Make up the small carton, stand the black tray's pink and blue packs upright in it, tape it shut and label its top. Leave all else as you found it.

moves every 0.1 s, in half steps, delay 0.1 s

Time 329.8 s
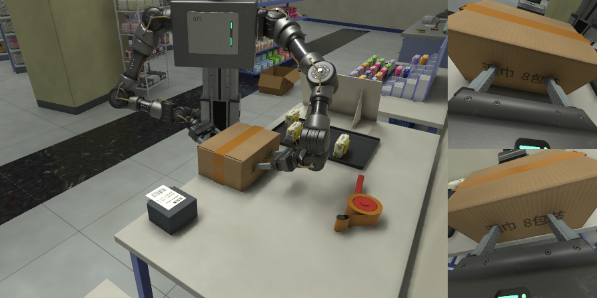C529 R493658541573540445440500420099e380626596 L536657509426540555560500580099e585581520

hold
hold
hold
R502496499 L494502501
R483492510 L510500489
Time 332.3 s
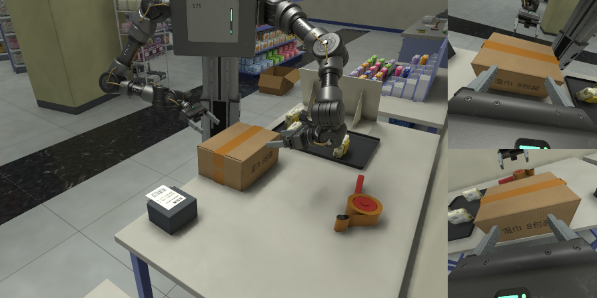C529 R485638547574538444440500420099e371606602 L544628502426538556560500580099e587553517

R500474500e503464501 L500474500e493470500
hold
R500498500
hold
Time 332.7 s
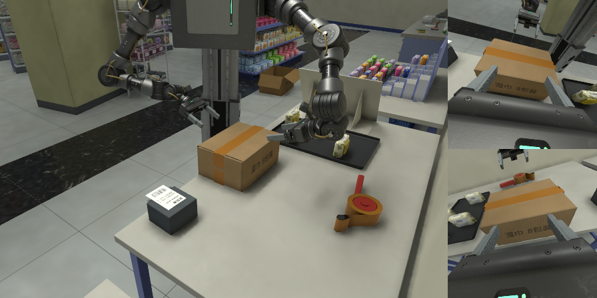C529 R485634547574538444440500420099e372602602 L544624502426538556560500580099e586550517

hold
hold
hold
B495500500
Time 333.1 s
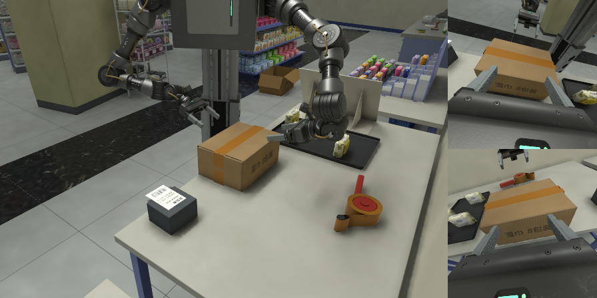C529 R485634547574538444440500420099e372602602 L544624502426538556560500580099e586550517

B485500500
B472500500
L501496509 B460500500
B451500500
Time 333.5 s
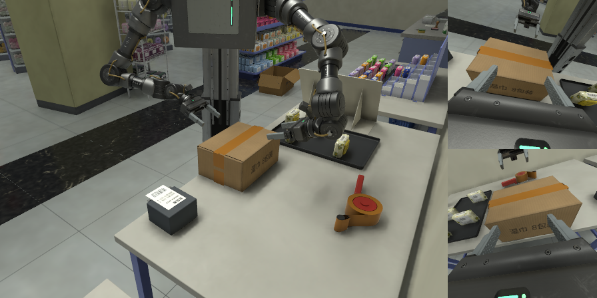C529 R486634557574538445440500420099e373602613 L545624512426537556560500580099e587550527

B444500500
B437500500
B433500500
B434500500
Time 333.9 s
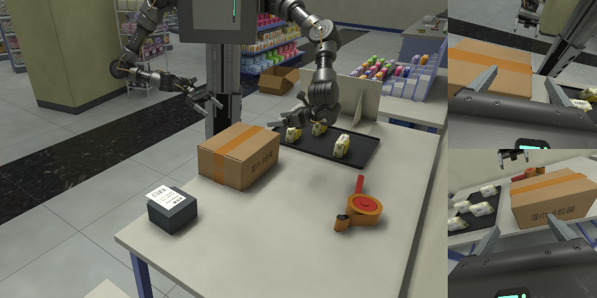C529 R489634583574538444440500420099e376602638 L549624538426537556560500580099e591550553

B435500500
B439500500
B443500500
B452500500
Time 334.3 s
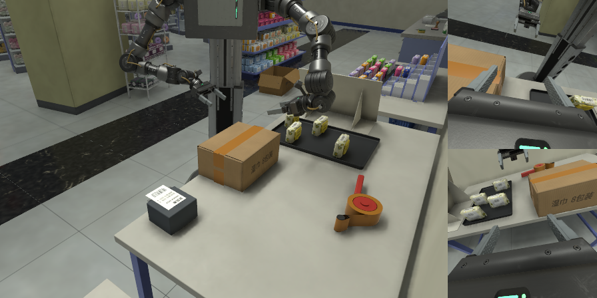C529 R493634607574537444440500420099e379602659 L552624562426538556560500580099e594550573

B462500500
B473500500
B484500500
B495500497
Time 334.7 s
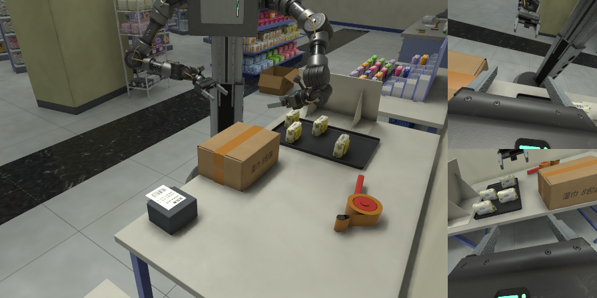C529 R495634623574537444440500420099e382602677 L554624578426538556560500580099e596550592

B500500489
B501500476
L497500499 B500500463
L495496503 B500500451
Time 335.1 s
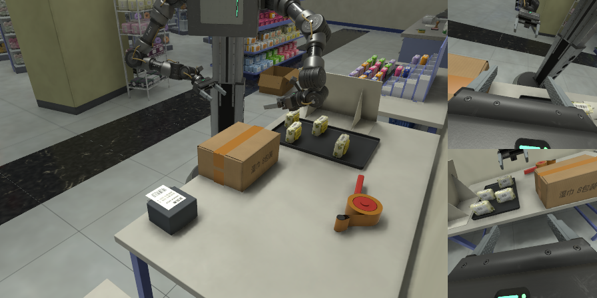C529 R490634622570538440435500424099e380602684 L546624574429537560565500576099e589550586

L495496503500502500500 B500500441
R497500502 B500500433
B500500427
B500500424
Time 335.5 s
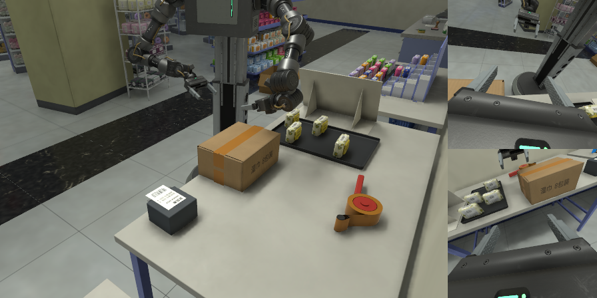C529 R477634626560538429424500436099e379602701 L524624568441537571577500564099e571550575

L498500501 B500500421
B500500423
B500500428
B500500434
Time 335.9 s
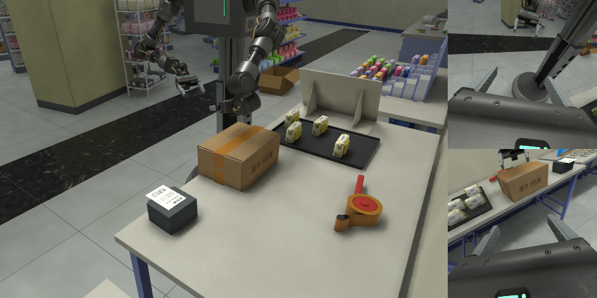C529 R460634633542538417411500455099e381602729 L493624567459537583590500545099e540550562

B500500440
B500500450
L503498501 B500500463
B500500476
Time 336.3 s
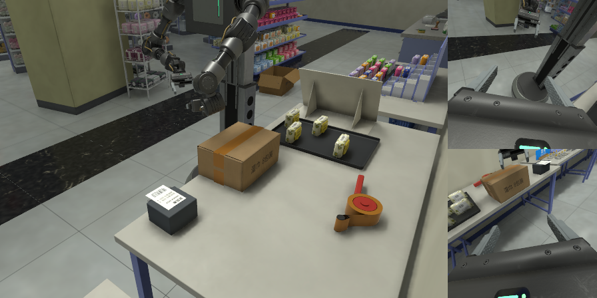C529 R449634641528538412405500470099e388602750 L470624570473537589596500529099e514550557

R502500499 L503500498 B500500488
R502500496 L505500497 B502500497
B506500501
B511500501
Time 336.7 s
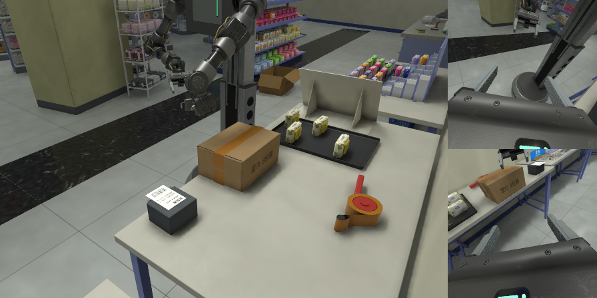C529 R446634642525537411404500473099e390602754 L466624570476537590597500526099e507550556

B516500501
B522500500
L497502499 B527500500
B532500500
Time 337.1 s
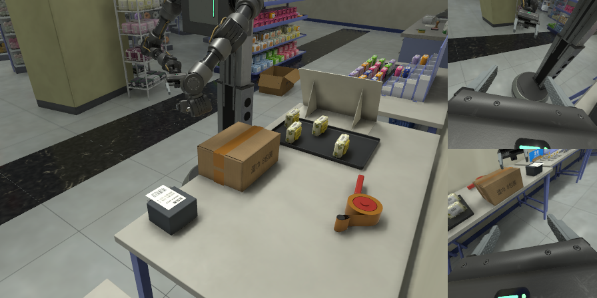C529 R441634637525537411404500473099e386602750 L461624565476537589597500526099e504550552

B536500501
B541500501
B545500500
B550500500
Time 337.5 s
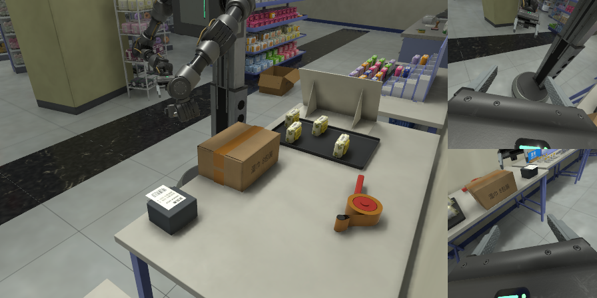C529 R430634625525538411404500473099e375602739 L450624554476537589596500526099e493550541

B553500500
B556500500
B561500500
B563500501
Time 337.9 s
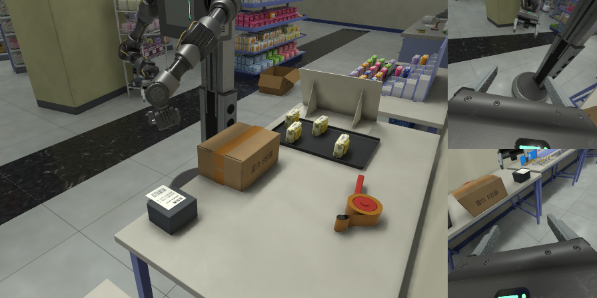C529 R414634609525538411404500473099e359602723 L434624537476537589596500526099e477550525

B565500501
R500500500 B568500500
B570500500
B573500500
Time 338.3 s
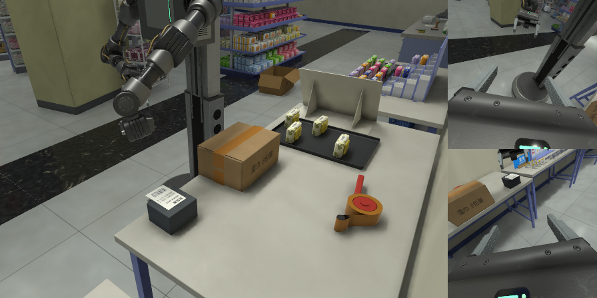C529 R394634589525538411404500473099e340602704 L414624517475537589596500526099e458550506

B573500501
B575500501
B575500501
B577500500
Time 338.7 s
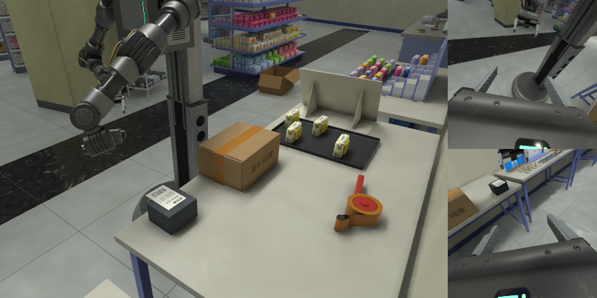C529 R371634566525538411404500473099e317602681 L392624494475537589596500527099e436550484

B578500500
B575500500
B574500500
B574500501
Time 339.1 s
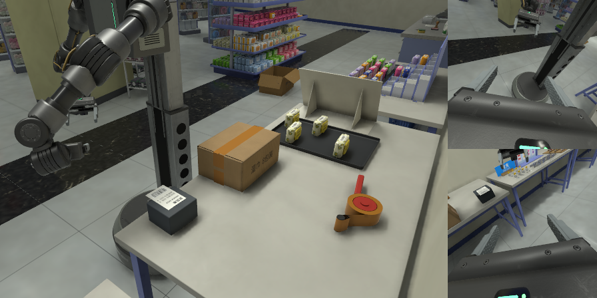C529 R348634543525538411404500473099e294602658 L368624471475537589596500527099e413550460

B573500501
B572500501
B570500500
B567500500
